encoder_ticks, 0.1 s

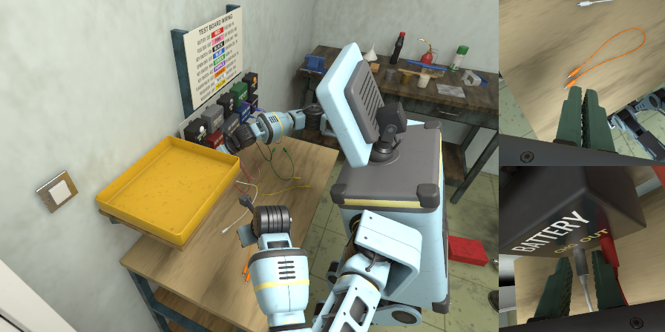R joints 111 18 -90 73 65 -43 74, 713 -4 168, 62 43 -66, 3 -85 -53, 22. L joints 118 87 -64 140 -74 83 -164, 352 300 276, 34 -28 -90, -64 -77 0, 4. Torso joints 426. Base. Camera 143 738 981, 34 -67 -66, -89 -46 1
3311,2255,1020,2876,2792,1563,2894,22,3393,3042,1316,3642,1206,2992,181,4,426,0,0,2048

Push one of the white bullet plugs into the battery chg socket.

3323,2299,1023,2967,2767,1532,2937,22,3393,3042,1316,3643,1206,2992,182,7,426,0,0,2048
